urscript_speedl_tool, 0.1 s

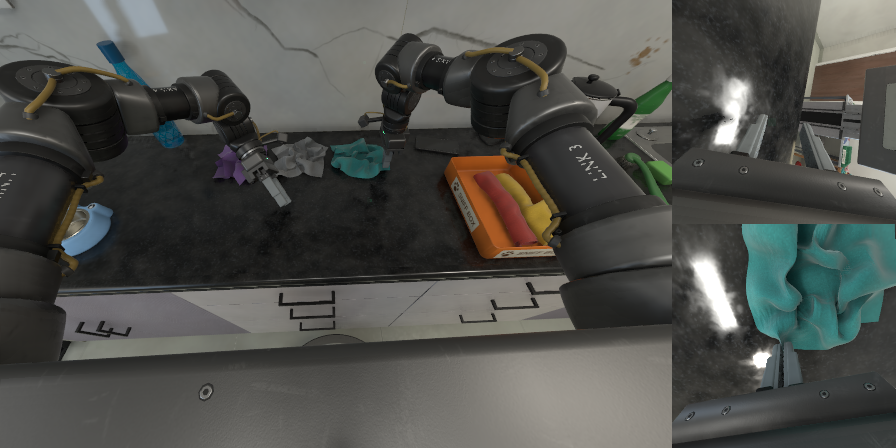R 158 483 559, 0 100 -1, -5 1 100, 3. L -133 441 369, 54 59 -61, 3 -73 -68, 46. Base. Head -3 56. Camera 521, 0 83 56, 100 0 0

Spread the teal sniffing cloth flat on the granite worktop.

speedl(in_tool([0.000, 0.000, 0.000, 0.00, 0.00, 0.00]), a=5) # right
rq_move(242) # right
speedl(in_tool([0.000, 0.000, 0.000, 0.00, 0.00, 0.00]), a=5) # left
rq_move(147) # left
set_base([0.000, 0.000, 0.00])
set_head([0.00, 0.00])
